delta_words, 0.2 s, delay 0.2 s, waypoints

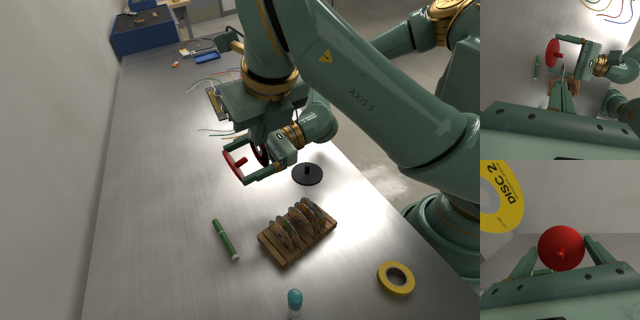R -61 383 399, -92 10 -39, -40 -17 90, 89. L -5 265 335, -15 94 30, 90 1 43, 0. Camera 560, -10 68 73, 99 14 0

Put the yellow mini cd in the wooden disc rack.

R left 10 down 27 away 14 tipaway 4 cw 3 tipright 17 close 10 L left 4 down 33 near 20 tipnear 1 ccw 2 tipright 1 close 1
